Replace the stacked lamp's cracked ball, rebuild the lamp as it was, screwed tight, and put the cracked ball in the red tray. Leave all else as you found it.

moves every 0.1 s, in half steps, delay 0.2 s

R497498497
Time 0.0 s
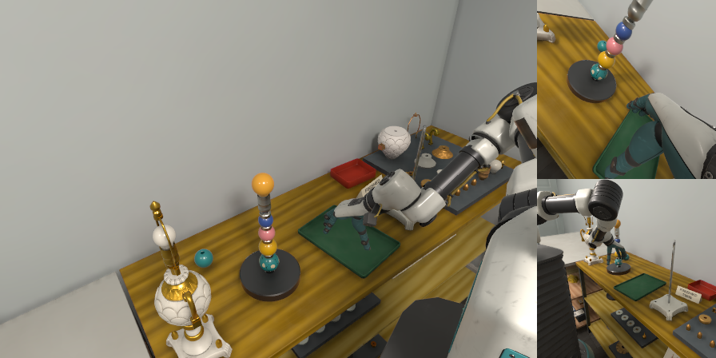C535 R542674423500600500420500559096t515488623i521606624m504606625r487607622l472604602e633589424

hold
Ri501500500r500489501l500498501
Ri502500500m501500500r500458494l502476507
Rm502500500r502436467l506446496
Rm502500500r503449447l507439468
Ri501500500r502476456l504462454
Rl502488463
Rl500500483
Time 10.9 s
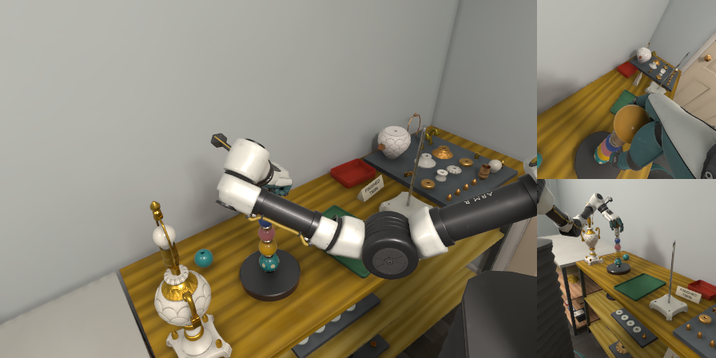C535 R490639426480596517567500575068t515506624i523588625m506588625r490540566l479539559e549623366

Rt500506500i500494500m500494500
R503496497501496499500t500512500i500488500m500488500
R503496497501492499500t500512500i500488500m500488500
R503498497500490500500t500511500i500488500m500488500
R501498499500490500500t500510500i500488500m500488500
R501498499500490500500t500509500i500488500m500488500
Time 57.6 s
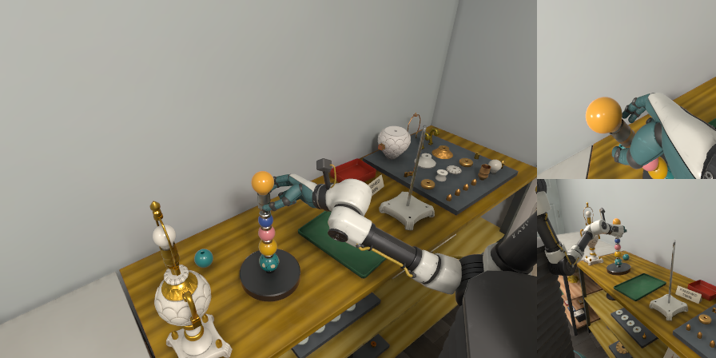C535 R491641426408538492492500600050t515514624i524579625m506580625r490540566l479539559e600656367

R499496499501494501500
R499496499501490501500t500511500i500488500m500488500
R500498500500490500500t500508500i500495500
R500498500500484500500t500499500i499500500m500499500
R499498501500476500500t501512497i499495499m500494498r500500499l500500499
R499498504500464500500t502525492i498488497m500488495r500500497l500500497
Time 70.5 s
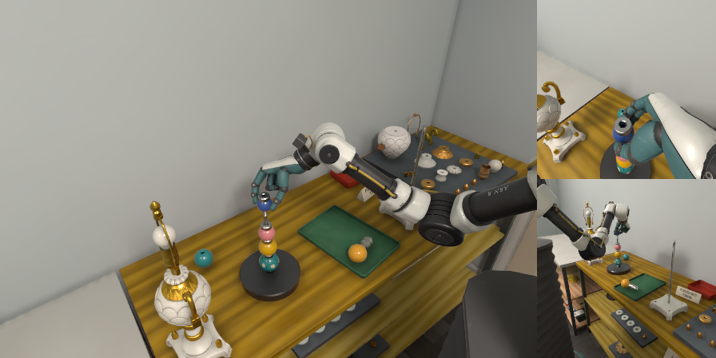C535 R490642427464581453420500560032t515523624i524569625m506569625r490541558l478541553e591641400

R537524504
R547548505r499501499
R554568506
R556578508
R554584506
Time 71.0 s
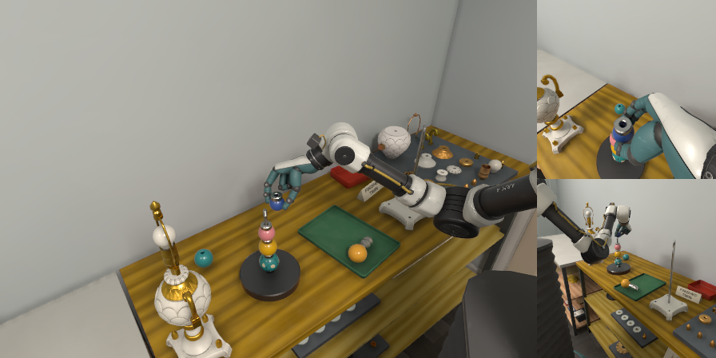C535 R501649429465581453420500560031t515523624i524569626m506569625r490542556l478542551e606641406

R550588505
R544592505
R538590506
R537592507501500499500
R536592506
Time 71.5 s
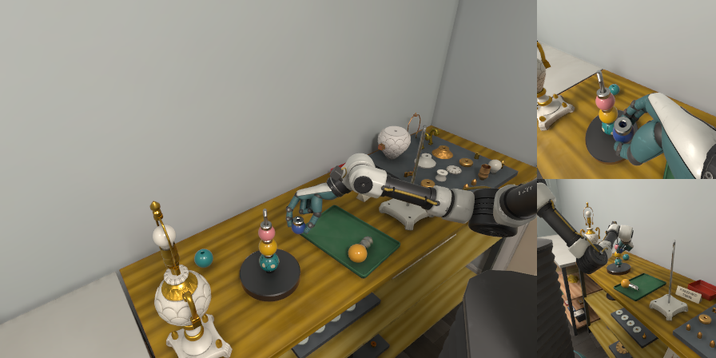C535 R513672431465581452420500560031t515523624i524569626m506569625r490542556l478542551e621642405

R534590504
R533590503
R523580502
R513570501
R506554500
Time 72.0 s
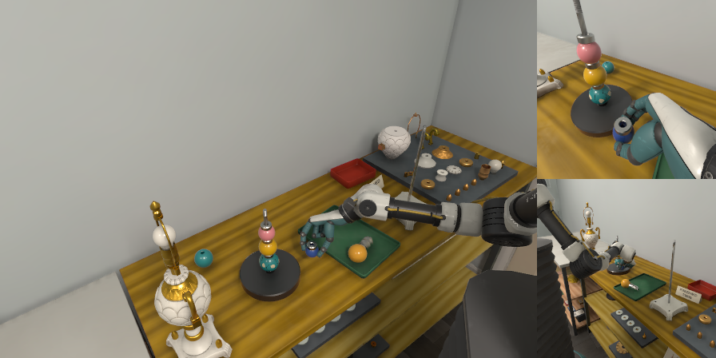C535 R522698433465581453420500559031t515523624i524569626m506569625r490542556l478542551e626645400

R501538499
R500526497
R500514497
R499504499
hold
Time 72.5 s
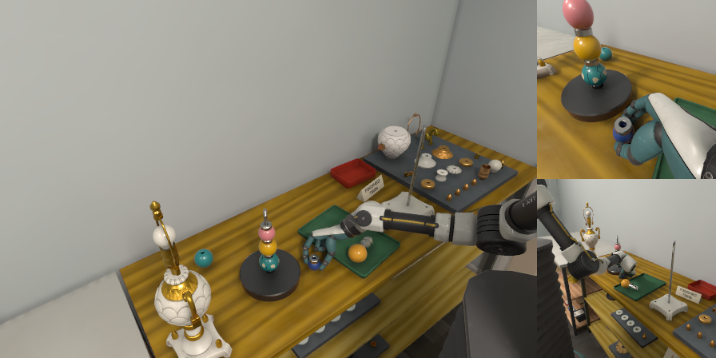C535 R523710433465581453420500559031t515523624i524569625m506569625r490542556l478542551e622648396

hold
R500500500t500512497i499493498m500495498
R501498499t499500500i500499500m500499500
R500496497t500498500i500502500m500502500
R501492499t500497500i500505500m500504500
R501480501t501491500i500512500m500511500r500499502l500499501
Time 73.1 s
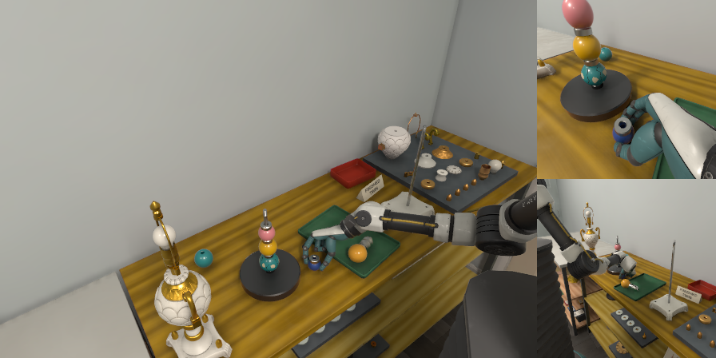C535 R523710433465581453420500560033t515521624i524569625m506569625r490542556l478542551e622648396

R505462507t501484500i500518500m500518500r500499506l500500503
R505440510t500488500i500513500m500514500r500500505l500499503
R500420511t500494500m500507500r500499503l501498506
R483408509r500500502
R466408504r500500502l500500503
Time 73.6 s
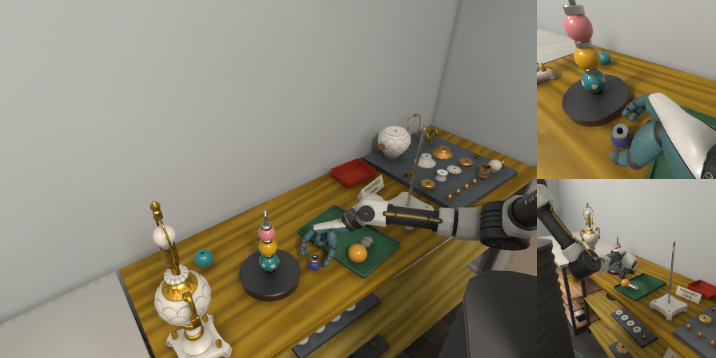C535 R524703435465581453420500560064t515507624i524586626m506586625r490541561l478541553e626646399

R450408501r500500502l500500502
R445410498r500500502
R442410498r500500502
R442410498r500500502l501500501
R443410497
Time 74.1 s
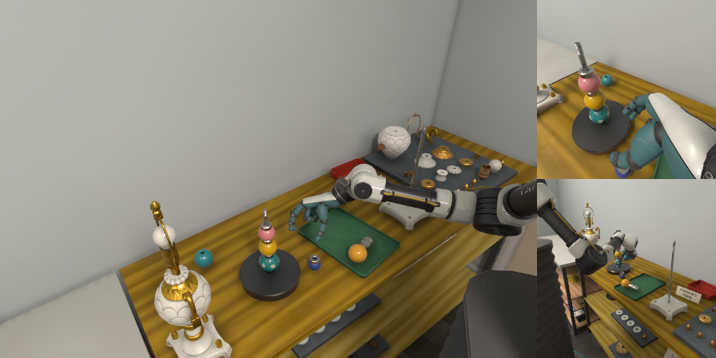C535 R513677436465581453420500560066t515506624i524588626m506587625r490541564l478539559e619641406

R447416495
R453434492
R461460489
R473490486
R481508485
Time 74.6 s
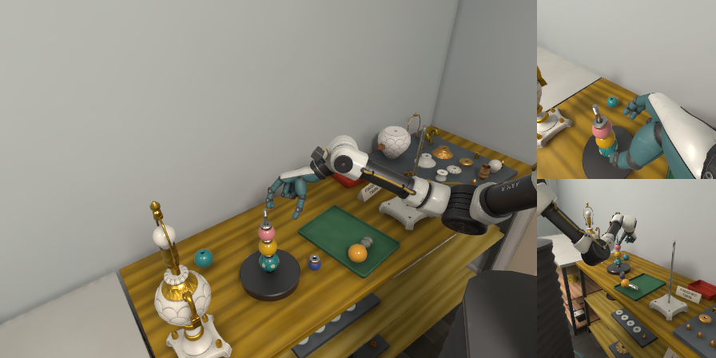C535 R500657436465581453420500560066t515506624i524588626m506587625r490541565l479539560e605640406

R491508489
hold
hold
R495510490
R488524481
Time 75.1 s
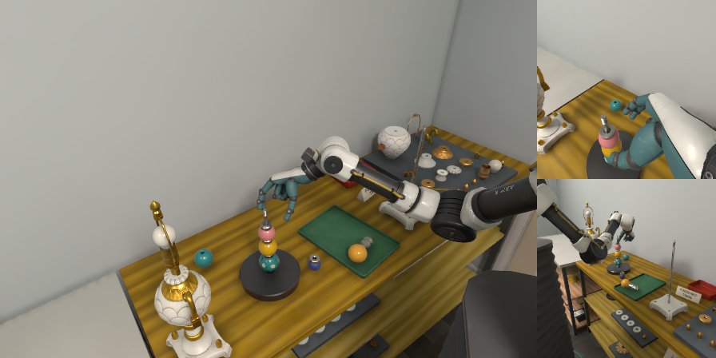C535 R495657433465581453420500560066t515506624i524588626m506587625r490541566l479539560e599642403

R482538472
R479544470
R481540474
R486528479501502501500
R495514487
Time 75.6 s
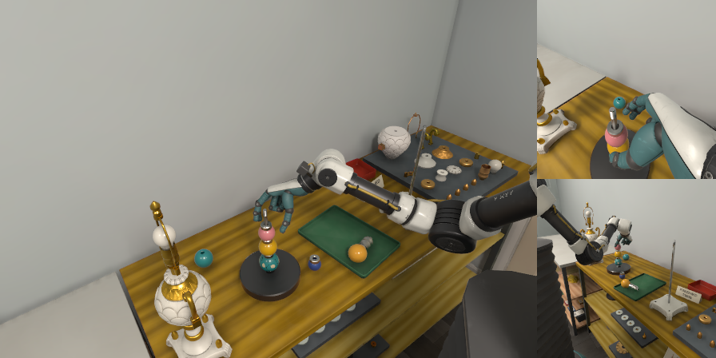C535 R492666429465581453420500559066t515506624i524588626m506587625r490541566l479539560e596645397

hold
hold
hold
R500496497t500506500i500494500m500494500
Rt500512500i500488500m500488500
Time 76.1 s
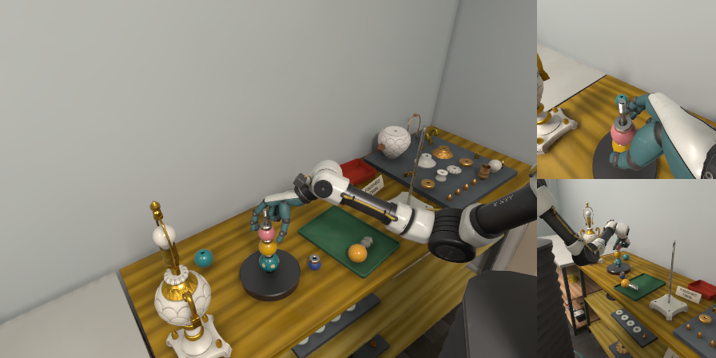C535 R490670426464581453420500560066t515506624i524588626m506587625r490541566l479539560e595647393

Ri500488500m500488500
Rt500511500i500488500m500488500
Rt500510500i500494500m500495500
Rt500501500i500499500m500495500
Rt500503499i499496499m500498499
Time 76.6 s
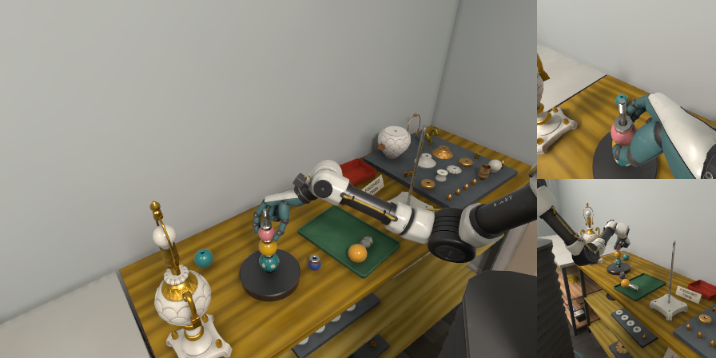C535 R490670426464581453420500560040t515518625i524574626m506573625r490541566l479539560e595647393

Rt501513497i499491498m500493498r500500498l500500498
Rt502522495i498488498m499491497r500500497
Rt501518496i499491498m500493498l501500497
R500494497t501518496i499489498m500491498r500500497
R501484499t501518496r500500497l501501498
R501468499t501519496l500500498
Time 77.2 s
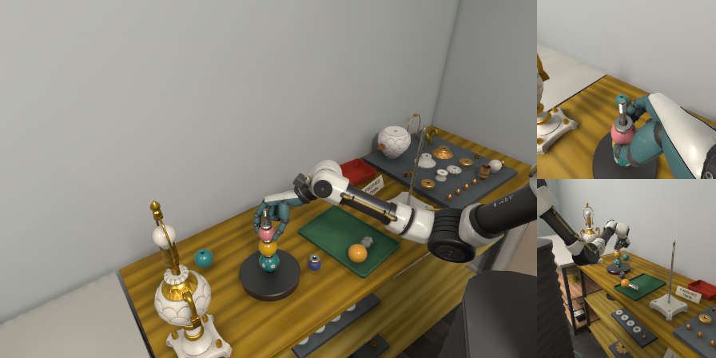C535 R490670426464581453420500560037t515520624i524573626m506571625r490541563l479539558e595647393

R500444497i498489498r500500497l500500498
R500424497
R501410499r500501497l500501498
R503404497t502522495i498487497m499490496l500501498
R503408497t503525494i498486497m499488496r500501498l500501498
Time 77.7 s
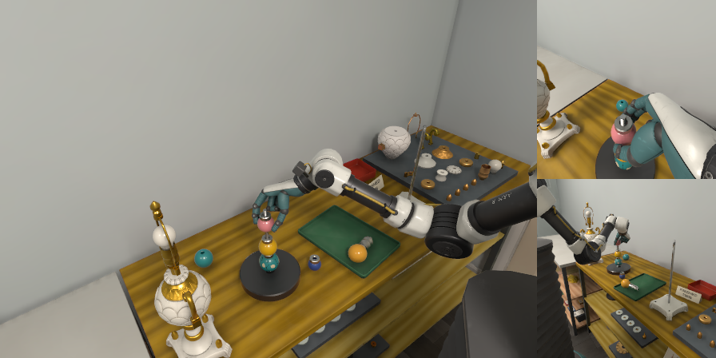C535 R490659426464581453420499560037t515519624i524572626m506571625r490540559l479540554e593645395

R504422498t503526494r500501498l500501498
R510448504t503526493
R520478511t502526493r500501499
R532510519r500501500
R542538525
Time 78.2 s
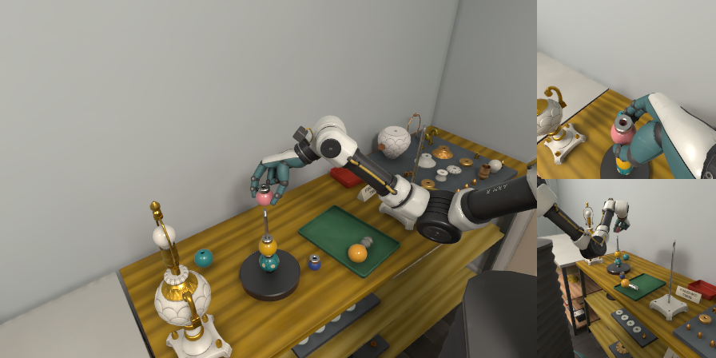C535 R491639427464581454420499560036t515520624i524572626m505570625r490542556l478541551e590640402

R551560531
R557570536500498500500
R561574537
R561574537
R559574536
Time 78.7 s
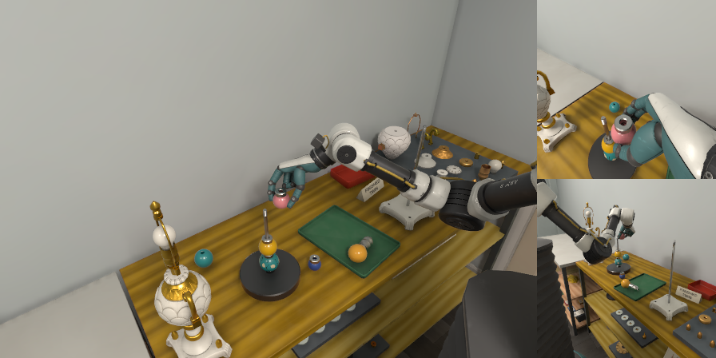C535 R502651435465581453420500560036t515520624i524572626m505570625r490543556l478542551e608638409

R558572537
R560576539
R558574537
R558574537
R560574539t501525493i498485496
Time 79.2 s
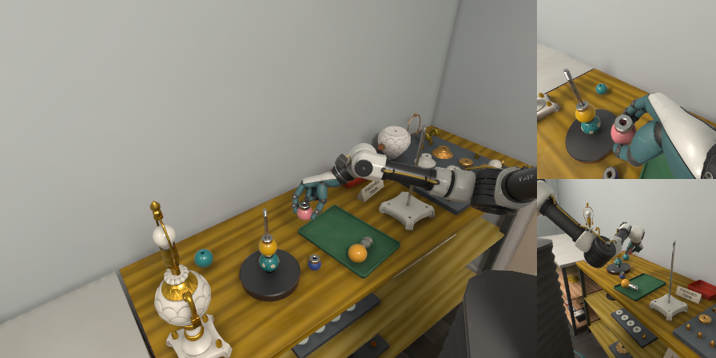C535 R519672446465581453420500559036t515520624i524572626m505570625r490543556l478542551e626634414

R557574536
R552574532
R541572524
R525568515
R512556505
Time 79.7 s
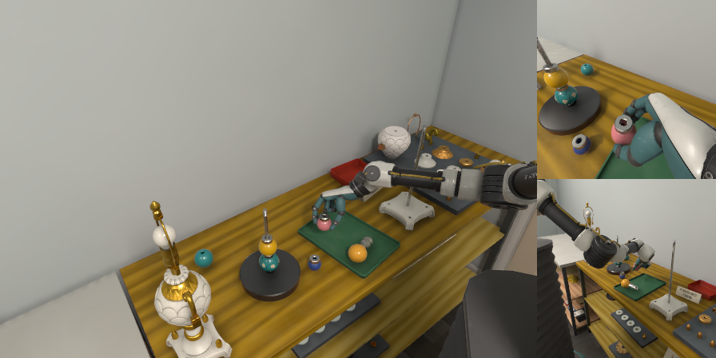C535 R534694457465581453420500560036t515520624i524572626m505570625r490543556l478542551e629632415

R503542500
R500526497
R498516496
hold
hold
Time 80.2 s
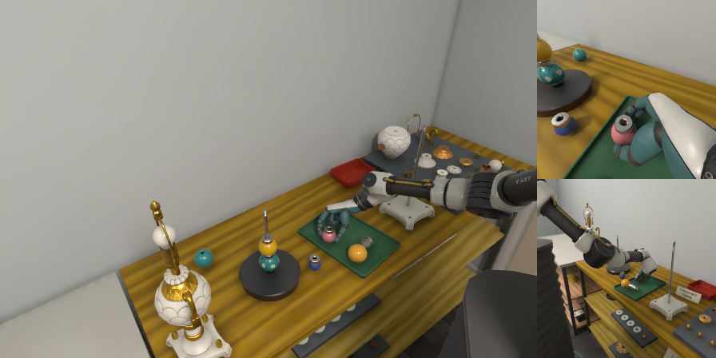C535 R538708459465581453420500559036t515520624i524572626m505570625r490543556l478542551e621636412

R501498499500500497500
hold
hold
R501496496500500500500t501520496i499490498m500492497
Rt500507499i500496499m500497499
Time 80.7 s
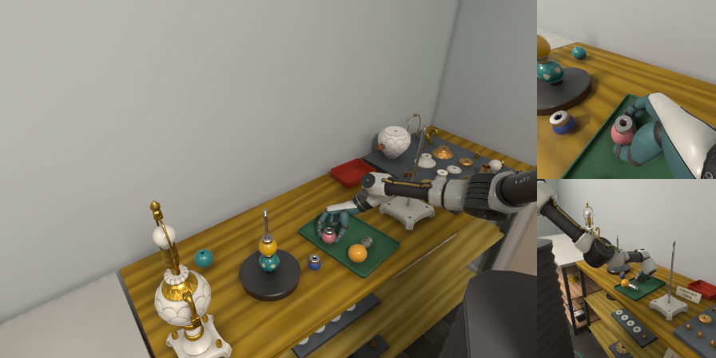C535 R537709460465581453420500559036t515519624i524571625m505570625r490543556l478542551e620636412

R500494497t500499500i500501500m500501500
R500490497t500497500i500503500m500503500
R503480500t500495500i499505500m500505500
R504466504t501485500i499517500m500518500r500499502l501498502
R503444508t501485500i500516500m500518500r500498506l501498505
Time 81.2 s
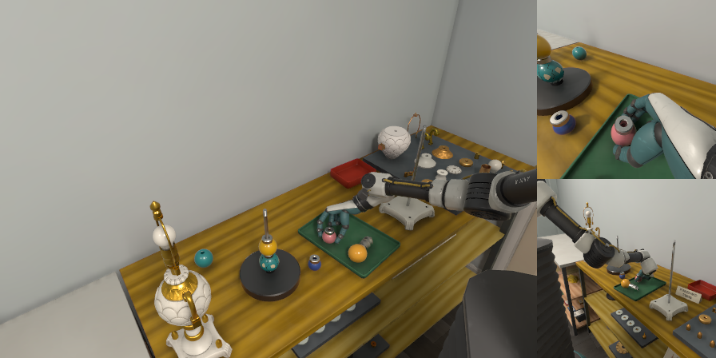C535 R538709460465581453420500559041t514517624i524573625m505572625r490543556l478542551e621636412

R500426506t500491500m501513500r500499505l500499504
R484424494i500503500m501504500r500499503l500499503
R464432480r500500502l500500502
R442440465r500500502
R429446456r500500502l501500502
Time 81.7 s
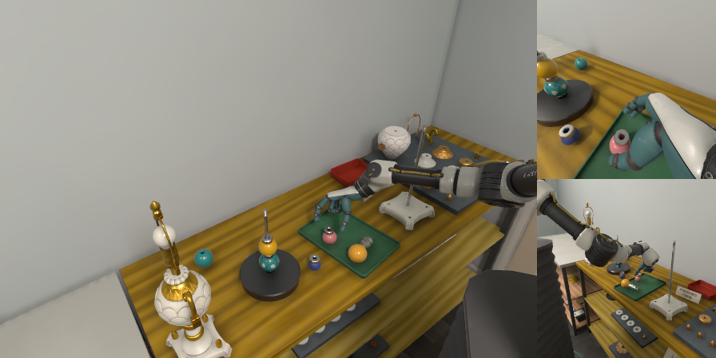C535 R537694461465581453420500559073t515503624i524590626m506591625r490541561l478540556e629631416

R425450452r500500502
R426450453r500500502l500500502
R426450453r500500502l500500502
R429450453
R429450453r500499501
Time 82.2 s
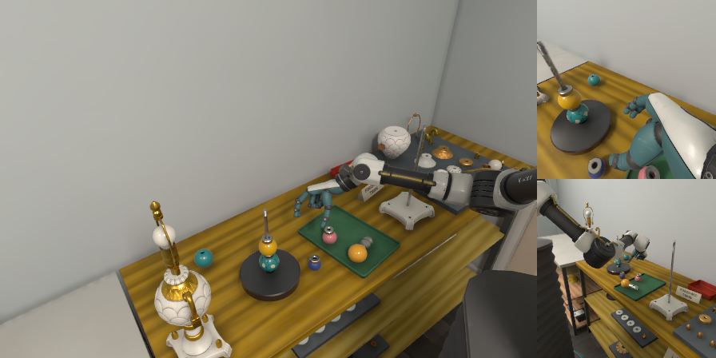C535 R519680450466581453420500559072t515503624i523590626m506590625r490541564l479539558e622636413

R430454455
R437468456
R449484461
R468502470
R479512478
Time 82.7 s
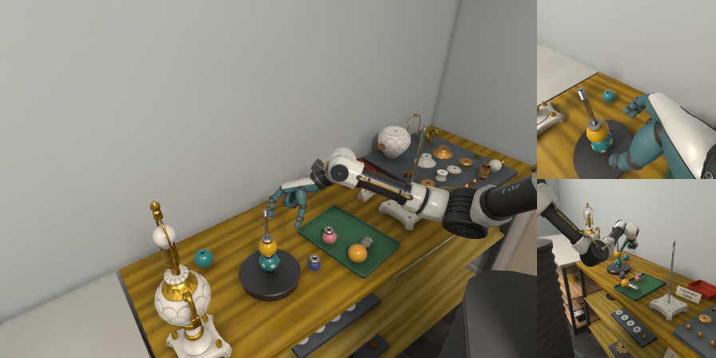C535 R499669437465581453420500559072t515503624i523590626m506590625r490540566l479539560e602643402

R492510488
hold
hold
R497510492
R491524483
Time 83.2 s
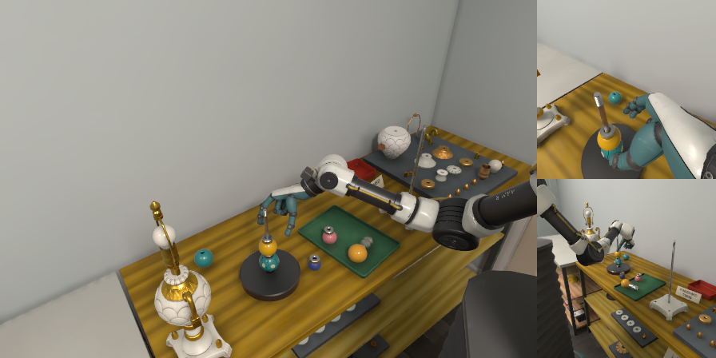C535 R495671433466581453420500559072t515503624i523590626m506590625r490540566l479539560e599644399

R483538474
R480544471501500501500
R482538472
R486526479
R494512489
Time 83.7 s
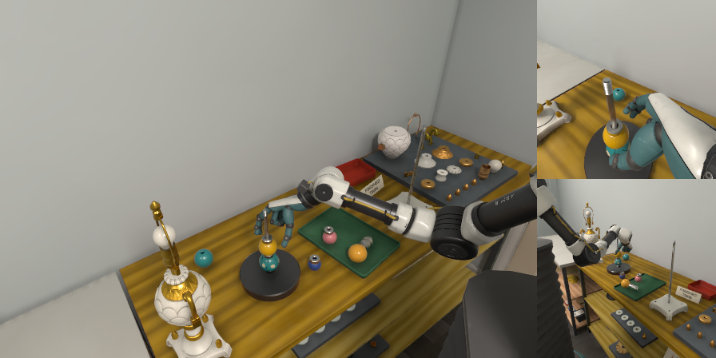C535 R492679429465581453420500559072t515503624i523590626m506590625r490540566l479539560e596647394

hold
hold
Rt500506500i500496500m500494500
Rt500512500i500490500m500488500
Ri500490500m500488500
Rt500511500i500490500m500488500
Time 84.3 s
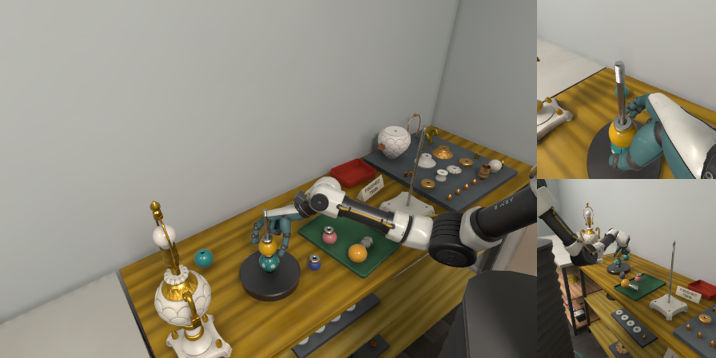C535 R490683427465581453420500559070t515504624i523589626m506589625r490540566l479539560e594648391

Rt500510500i500489500m500495500
Ri500495500m500495500
Rt501502499i500498499m500497499
Rt502512498i499493498m500493498r500501498l500500498
Rt502522495i499488497m499489496r500500497l501500497
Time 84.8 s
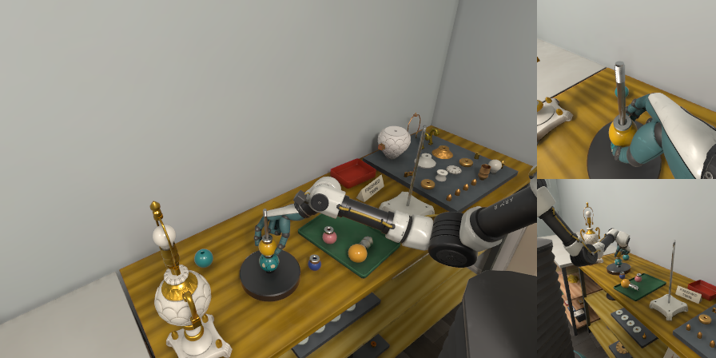C535 R490683426465581453420500559045t514516625i524577626m506576626r490540566l479539560e594648391

Rt502526495i499488498m499488497
Rt502527494i499486498m500487497r500500497l501501497
R500484497r500500497
R500468497m500487496l500500498
R501444499r500500497l500500498
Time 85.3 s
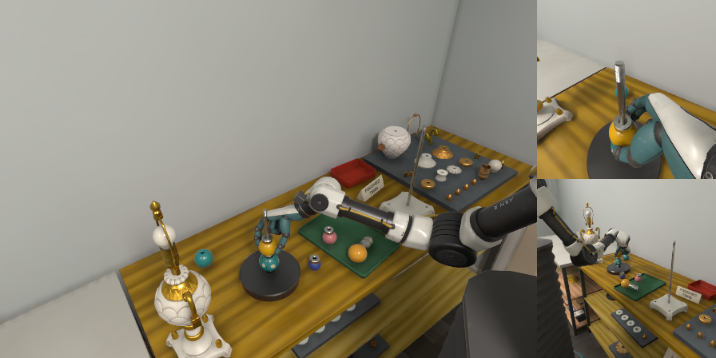C535 R490683426465581453420500559043t515517624i524576625m506574625r490540563l479539557e594648391

R503424497
R503410497i498486497r500501497l500501498
R501402499
R501400499
R503402497r499501498l500501498
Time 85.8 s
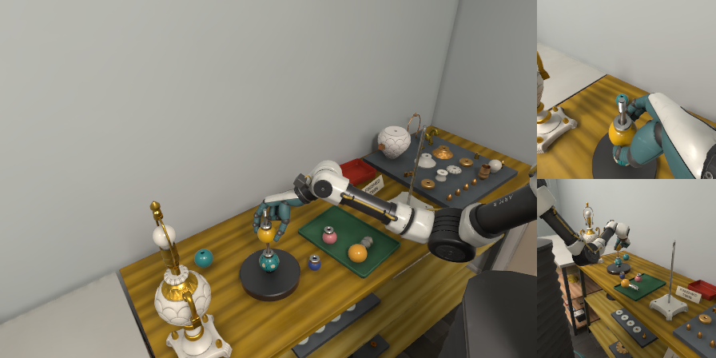C535 R490665426465581453420499560043t515517624i524576626m506574625r491541558l479540553e594645395

R503404497
R503410497
R502428491r500502499
R504454481500496500500
R504486469499492501500
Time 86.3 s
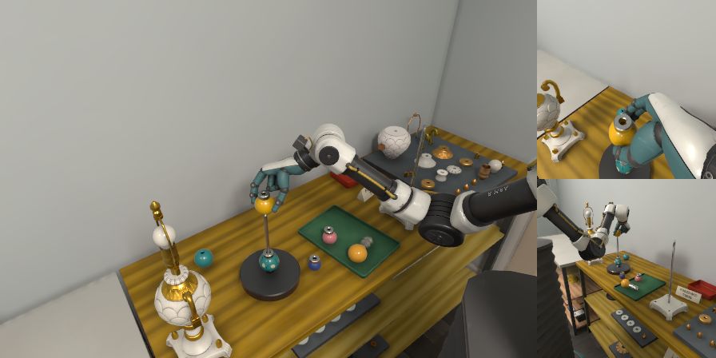C535 R490643427465581453420499560043t515517624i524575625m506574625r490542556l478542551e591641400

R505512456499488501500
R508540442499484499500
R509556429500482500500
R511564423500482500500
R510566422500482500500
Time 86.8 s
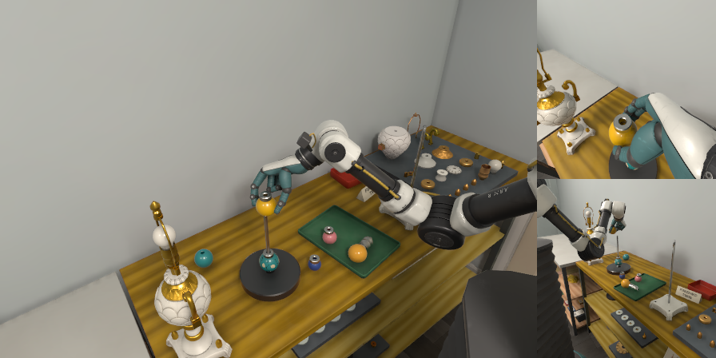C535 R492642417469581450415500552043t515517624i524575625m506574625r490543556l478542551e591643397

R503572429500482500500
R495580438500482500500
R484588453500486500500
R472592466500490500500
R464592480500492500500
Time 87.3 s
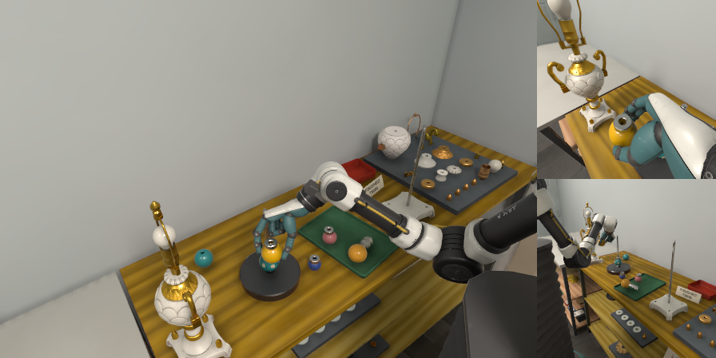C535 R493662398478581445407500537043t515517624i524575625m506574625r490543556l478542551e594651381

R460592490500494500500
R460590496500496500500
R463586499501498501500
R472580498
R483568498501500501500
